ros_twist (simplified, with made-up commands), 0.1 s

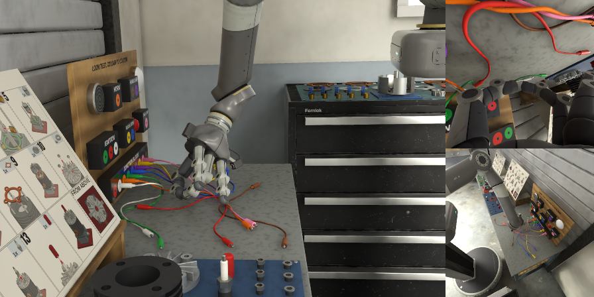R 600 148 47, 30 62 -72, -69 66 29, 5, tips 0 -16 158, 30 123 158, 0 13 160, -30 120 161. Base. Camera 275 1131 411, 22 -94 -24, -97 -22 -3

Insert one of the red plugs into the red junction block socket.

twist: {linear: {x: 0.047, y: -0.025, z: -0.023}, angular: {x: 0.00, y: -0.04, z: -0.94}}
gripper: {position: 0.006}
thumb: {thumb_x: 0.000, thumb_y: 0.000, thumb_z: 0.000}
index: {index_x: 0.000, index_y: 0.000, index_z: 0.000}
middle: {middle_x: 0.000, middle_y: 0.000, middle_z: 0.000}
ring: {ring_x: 0.000, ring_y: 0.000, ring_z: 0.000}
cmd_vel: {linear: {x: 0.000, y: 0.000}, angular: {z: 0.00}}
